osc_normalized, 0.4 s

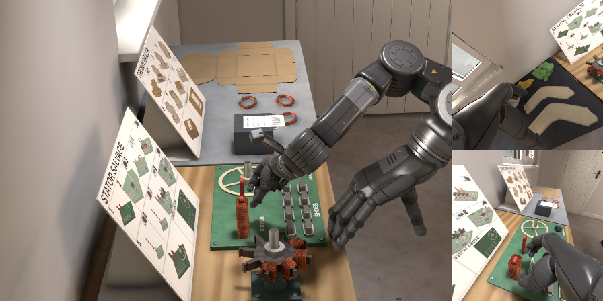R 684 -248 115, 50 -3 -86, -5 -100 1, 43, tips 15 18 124, 24 76 125, 6 76 125, -10 40 65, -22 39 59. L 527 283 360, -1 0 -100, -100 0 1, 96, tips 15 12 123, 21 -106 124, 4 -106 125, -13 -107 122, -28 -104 102. Base. Camera 723 1145 939, 1 -89 -45, -100 1 -5

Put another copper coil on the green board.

[-0.208, 0.149, -0.006, 0.425, -0.276, -0.246, 0.08, 0.000, 0.000, 0.000, 0.000, 0.000, 0.000, 0.000, 0.000, 0.000, 0.000, 0.000, 0.000, 0.000, 0.000, 0.000, 0.001, 0.000, 0.000, 0.000, 0.000, 0.000, -1.00, 0.000, 0.000, 0.000, 0.000, 0.000, 0.000, 0.000, 0.000, 0.000, 0.000, 0.000, 0.000, 0.000, 0.000, 0.000, 0.000, 0.000, 0.000]
